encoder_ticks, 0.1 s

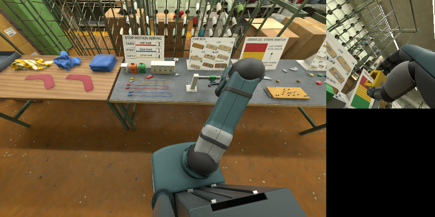R joints 38 45 106 -68 -3, 623 -428 218, 66 -56 -50, 42 -28 86, 34, tips 15 21 124, 21 69 125, 4 71 125. Torso joints 619. Base. Camera 10 162 758, 55 -9 -83, -16 -99 0
2484,2557,3254,1279,2013,34,15,21,124,21,69,125,4,71,125,619,0,0,2048

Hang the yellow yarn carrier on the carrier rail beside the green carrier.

2495,2675,3179,1141,2042,19,17,47,117,21,54,121,5,61,122,619,0,0,2048
